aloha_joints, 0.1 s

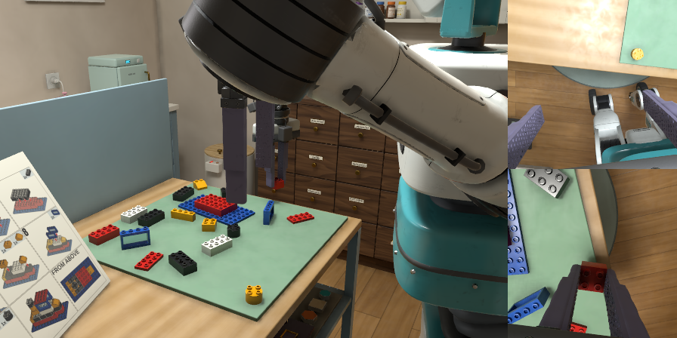R joints 105 73 -116 96 -86 78 58, 435 -438 912, -1 1 -100, -59 -81 0, 30. L joints 125 43 -92 117 122 -98 76, 339 155 1145, 0 0 -100, 0 -100 0, 128. Torso joints 391. Base. Camera 184 715 1354, 25 -91 -33, -96 -26 0
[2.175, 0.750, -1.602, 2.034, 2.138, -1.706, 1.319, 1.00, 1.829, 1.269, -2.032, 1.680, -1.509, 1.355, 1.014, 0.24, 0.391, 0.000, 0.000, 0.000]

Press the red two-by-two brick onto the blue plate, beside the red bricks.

[2.181, 0.747, -1.598, 2.024, 2.146, -1.715, 1.315, 1.00, 1.846, 1.169, -2.078, 1.437, -1.427, 1.336, 0.870, 0.00, 0.387, 0.000, 0.000, 0.000]
